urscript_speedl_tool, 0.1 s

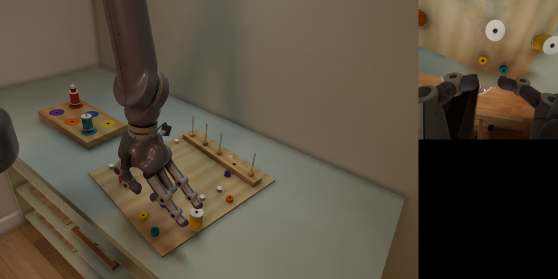R -110 508 533, 0 100 0, 88 0 -47, 29, tips 0 -27 158, 30 125 157, 0 25 160, -30 123 159. Base. Camera 606, 5 53 84, 100 -8 0

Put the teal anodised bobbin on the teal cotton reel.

speedl(in_tool([-0.055, 0.104, 0.135, 0.00, 0.00, 0.00]), a=5)
rq_move(206)
set_thumb([0.000, 0.000, 0.000])
set_index([0.000, 0.000, 0.000])
set_middle([0.000, 0.000, 0.000])
set_ring([0.000, 0.000, 0.000])
set_base([0.000, 0.000, 0.00])
